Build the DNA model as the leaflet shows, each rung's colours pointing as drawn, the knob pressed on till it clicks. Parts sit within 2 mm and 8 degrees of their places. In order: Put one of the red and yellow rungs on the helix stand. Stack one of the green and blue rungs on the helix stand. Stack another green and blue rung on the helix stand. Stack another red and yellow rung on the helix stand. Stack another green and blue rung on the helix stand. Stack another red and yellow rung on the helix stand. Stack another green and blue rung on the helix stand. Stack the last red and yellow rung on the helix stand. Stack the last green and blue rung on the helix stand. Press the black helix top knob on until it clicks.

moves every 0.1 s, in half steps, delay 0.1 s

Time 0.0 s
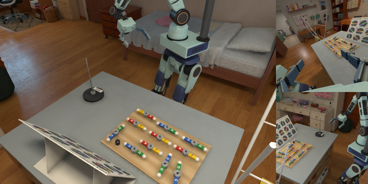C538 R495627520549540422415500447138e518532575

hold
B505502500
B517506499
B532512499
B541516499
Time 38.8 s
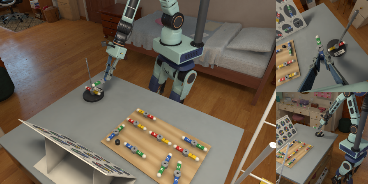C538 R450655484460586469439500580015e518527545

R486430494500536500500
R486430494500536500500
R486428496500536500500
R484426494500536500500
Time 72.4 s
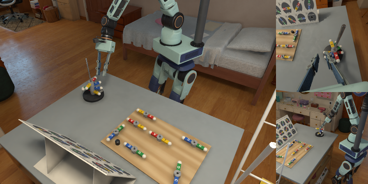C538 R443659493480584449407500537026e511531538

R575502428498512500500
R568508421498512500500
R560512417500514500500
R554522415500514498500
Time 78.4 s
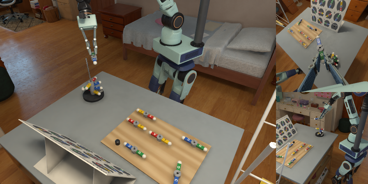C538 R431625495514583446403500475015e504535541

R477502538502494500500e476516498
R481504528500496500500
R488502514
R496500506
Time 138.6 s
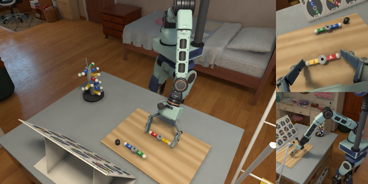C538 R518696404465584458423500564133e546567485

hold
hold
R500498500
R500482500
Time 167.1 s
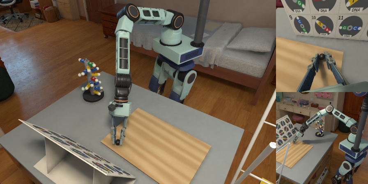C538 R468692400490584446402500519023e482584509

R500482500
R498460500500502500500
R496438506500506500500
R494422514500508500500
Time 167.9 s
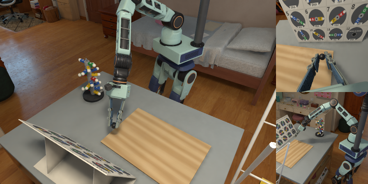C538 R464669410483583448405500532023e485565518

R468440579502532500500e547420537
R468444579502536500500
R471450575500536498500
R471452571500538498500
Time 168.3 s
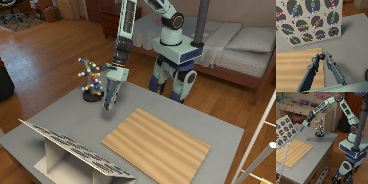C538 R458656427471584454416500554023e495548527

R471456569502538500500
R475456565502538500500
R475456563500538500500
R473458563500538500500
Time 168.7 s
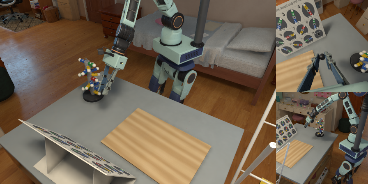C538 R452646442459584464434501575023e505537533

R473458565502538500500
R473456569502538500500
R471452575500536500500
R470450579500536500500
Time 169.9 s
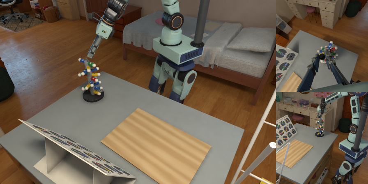C538 R433624489446584495491500600023e522524550

R492502518
hold
hold
hold
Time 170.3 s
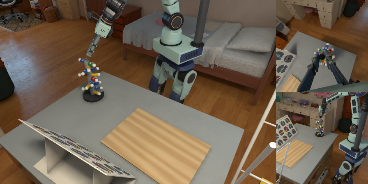C538 R431624492446584496493500600023e522524552

R488502500
R476502502
R472504505
R476506504
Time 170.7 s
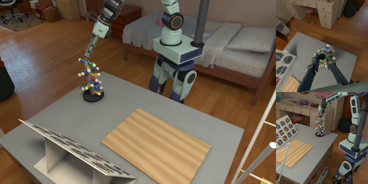C538 R427625492446584496493500600023e519525551

R484506502
R492508500
R496510500
R498510500
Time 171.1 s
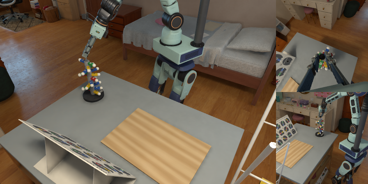C538 R425626493446584496493500600023e518526551

R500510500
R502508500
R502508500
R500506500
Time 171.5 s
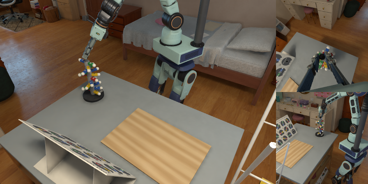C538 R425628493446584496493500600023e517526550

R500504500
hold
hold
R500506498
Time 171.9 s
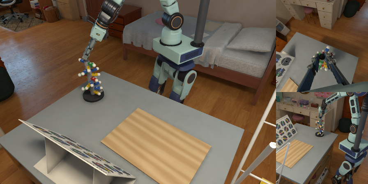C538 R425629493446584496493500600023e516526550

R500512498
R500516498
R502516500
R500516500
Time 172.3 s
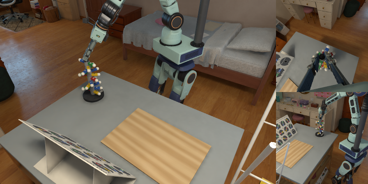C538 R425631493445584496493500600023e515527549

R500518500
R500520500
hold
hold
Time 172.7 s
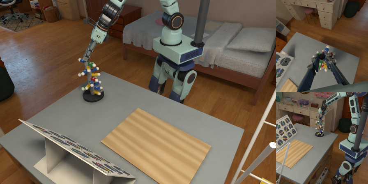C538 R425631493445583496493500600023e515527549

R502510498
R502504498
R502500498
R502498498
hold
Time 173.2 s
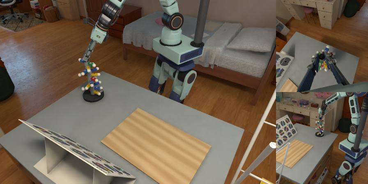C538 R425631493445584496493500600023e515527549

hold
R502496498500500500513
hold
hold
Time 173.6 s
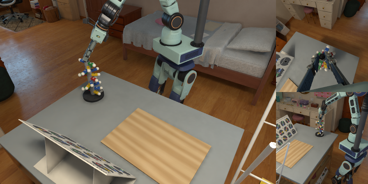C538 R425631492445584496493500600034e516527549

R498500502
R504492502500500500506
R514478502
R526460497500500500522
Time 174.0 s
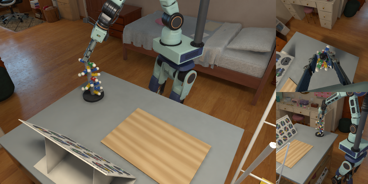C538 R426629493445584496493500600042e518526550

R534444487
R535440473500500498540
R533444459500502498530
R527454455502502500540
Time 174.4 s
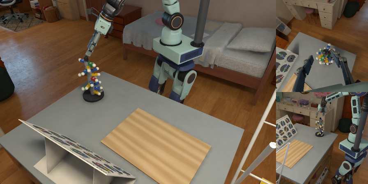C538 R433618489446584495493501600080e524523552

R521462458502500500530
R517470464500500500537
R511478472
R506486482
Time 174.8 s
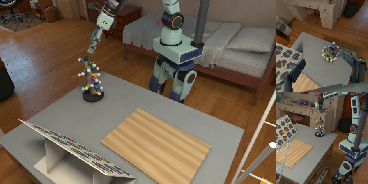C538 R438610480446584496493500600135e525523550

R502494492
hold
hold
R500500500
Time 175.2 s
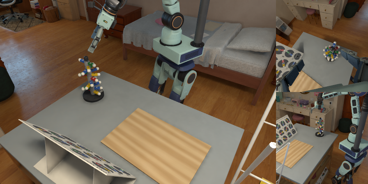C538 R438609479446584496493500600138e525524549

hold
hold
hold
hold
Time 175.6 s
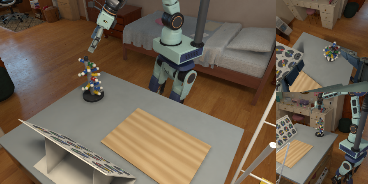C538 R438608479446584496493500600138e525524549

hold
hold
hold
hold
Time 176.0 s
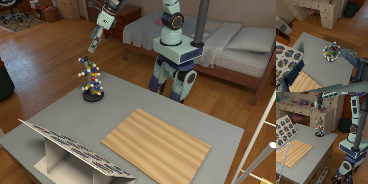C538 R438608479446584496493500600138e525524549

done
